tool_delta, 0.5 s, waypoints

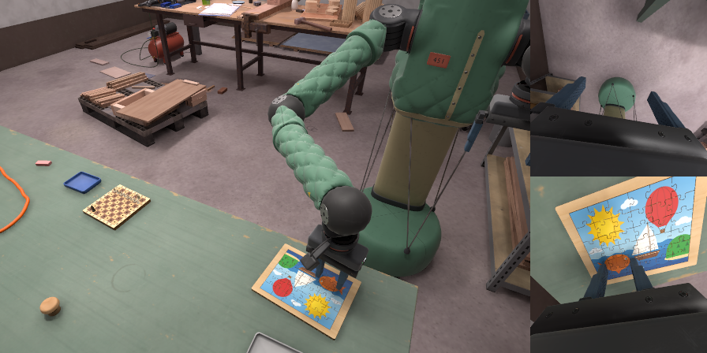R 143 608 392, 0 100 0, -81 0 59, 40. L 525 402 577, 0 100 0, -89 0 45, 110. Camera 637, 0 63 77, 100 0 0

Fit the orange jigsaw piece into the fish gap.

R459514415500500500540 L500500500
